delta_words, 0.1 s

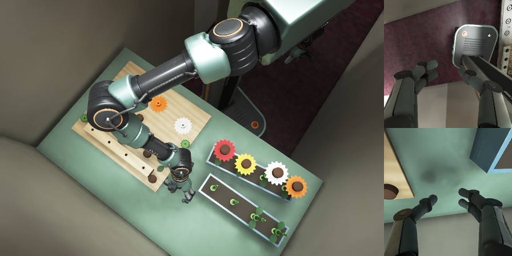R -43 1102 28, -6 91 -40, 87 -15 -47, 41, tips 0 -29 146, 12 28 147, -12 28 146. L 475 1180 639, 2 100 1, -79 3 -61, 39, tips 0 29 145, 12 -28 147, -12 -28 147. Base. Camera 1168, 1 97 25, 100 -1 0

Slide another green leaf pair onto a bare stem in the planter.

R left 8 away 19 cw 9 tipleft 1 open 1t500500500m500500500 L open 1t500501501i500500500m500500500 B500500500
